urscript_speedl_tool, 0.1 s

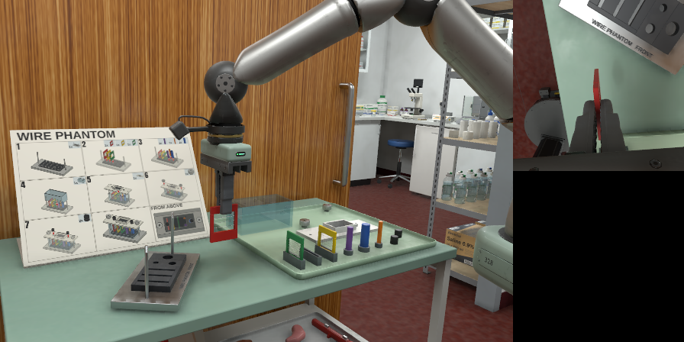R -52 223 788, 1 100 0, -53 0 85, 4. Base. Camera 1242, 1 19 98, 100 -4 0

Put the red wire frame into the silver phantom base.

speedl(in_tool([0.221, 0.016, 0.033, 0.00, 0.03, 1.02]), a=5)
rq_move(255)
set_base([0.000, 0.000, 0.00])
